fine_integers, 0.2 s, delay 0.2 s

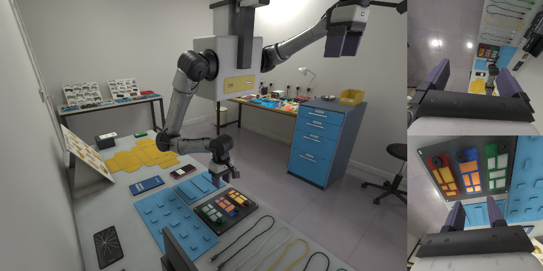R 249 -254 939, 0 0 -100, 2 -100 0, 45. L 508 -52 1435, 0 0 -100, 0 -100 0, 94. Base. Camera 751 -704 1449, -74 54 -40, 59 80 -2
24854,-25446,93903,-31398,-279,-64,4534,50805,-5188,143546,-31414,-7,8,9400,0,0,0

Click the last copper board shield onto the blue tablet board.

25378,-25245,95933,-31400,-261,-36,9384,50792,-5187,143493,-31413,-11,16,9400,-4,0,0
